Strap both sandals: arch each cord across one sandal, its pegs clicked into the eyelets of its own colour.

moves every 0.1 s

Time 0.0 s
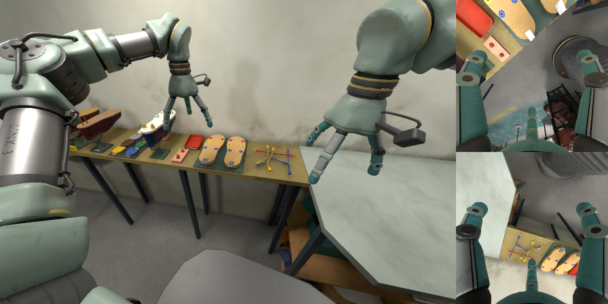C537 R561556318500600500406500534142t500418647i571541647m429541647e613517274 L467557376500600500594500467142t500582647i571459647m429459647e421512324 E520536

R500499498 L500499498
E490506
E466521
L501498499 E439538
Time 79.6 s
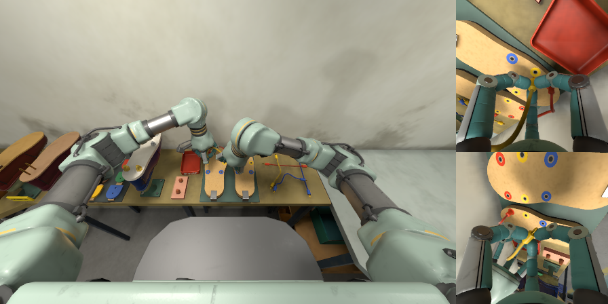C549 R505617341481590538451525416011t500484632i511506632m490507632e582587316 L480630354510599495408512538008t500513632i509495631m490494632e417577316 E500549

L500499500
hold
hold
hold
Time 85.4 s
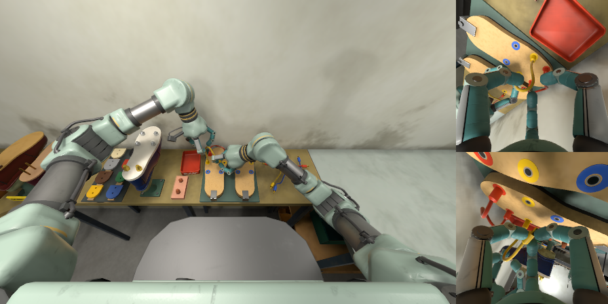C549 R493628348432568526470506405012t500484632i511506632m489507632e584616295 L478615356522598496410522539029t500523633i519489632m480489633e411571315 E500549

R528491494502483503500
R523492495501486502500
R513495497
R504497498500497501500
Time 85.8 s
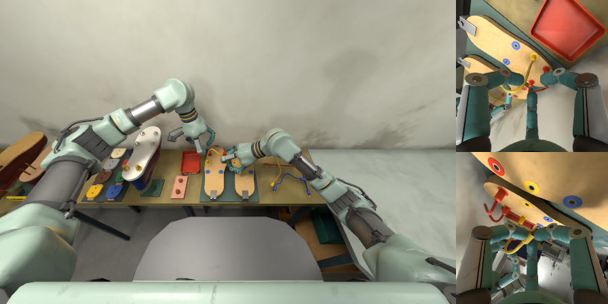C549 R500626346427566517484507402012t500484632i511506631m489507632e593612294 L478615356521598496410521539029t500523633i519489632m480489633e411571315 E500549

hold
Rt500506496m500496498
hold
Rt500503498i500498500m500498499
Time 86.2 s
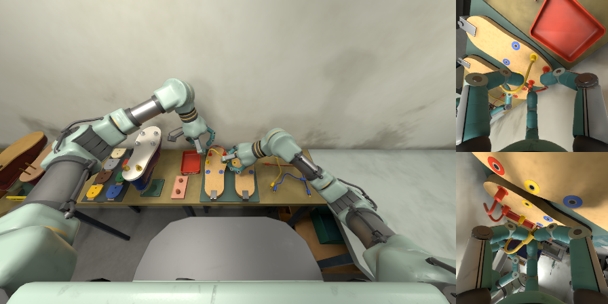C549 R500626346426566516484507401011t500485631i511506631m489507632e593612294 L478615356521598496410521539029t500523633i519489632m480489633e411571315 E500549

Rt500499500i500499500m500500501
Rt500498500i501501500m499501500
Rt500497500i503502500m497501500
Rt500496500i504502500m496502500
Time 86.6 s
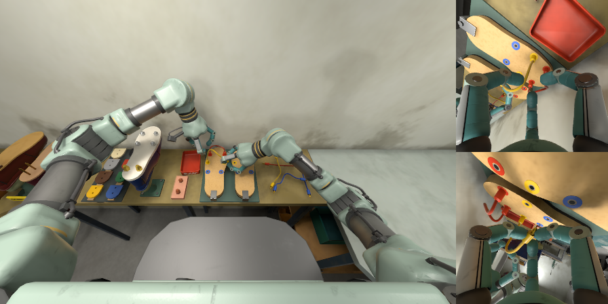C549 R500626346426566516484507401016t500482632i512507631m488508632e593612294 L478615356521598496410521539029t500523633i519489632m480489633e411571315 E500549

Rt500492500i508505500m490505500
Rt500491501i509505501m490505500
Rt500495500i508505501m492504500
hold
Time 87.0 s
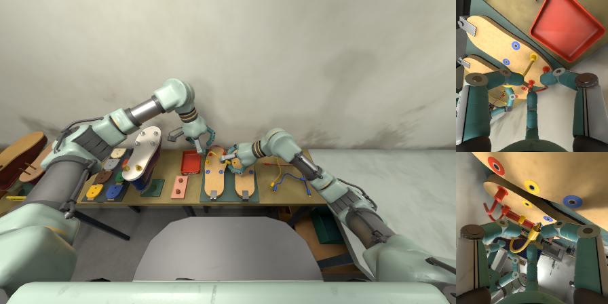C549 R500626346426566516484507401035t500474632i521512632m478513632e593612294 L478615356521598496410521539029t500523633i519489632m480489633e411571315 E500549

hold
hold
hold
R505496497 L500497499500499499500
